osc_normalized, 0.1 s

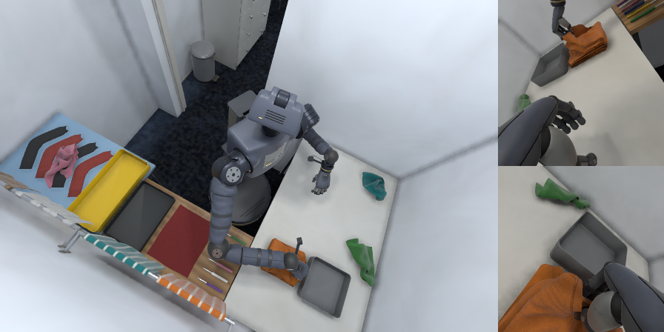R 577 -166 880, -10 -5 -99, 90 43 -11, 1, tips 8 36 124, 21 50 125, 2 53 128, -13 46 121, -28 49 109. L 340 212 893, 0 0 -100, -70 72 0, 46, tips 15 -16 124, 21 -77 125, 4 -77 125, -13 -77 122, -28 -80 109. Base. Camera 306 -433 2085, -22 32 -92, 62 77 12

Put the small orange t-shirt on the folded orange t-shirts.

[0.004, 0.003, -0.007, 0.000, 0.001, 0.006, 1.00, 0.000, 0.000, 0.000, 0.000, 0.000, 0.000, 0.000, 0.000, 0.000, 0.000, 0.000, 0.000, 0.000, 0.000, 0.000, 0.000, 0.000, 0.000, 0.000, 0.000, 0.000, 0.04, 0.000, 0.000, 0.000, 0.000, 0.000, 0.000, 0.000, 0.000, 0.000, 0.000, 0.000, 0.000, 0.000, 0.000, 0.000, 0.000, 0.000, 0.000]
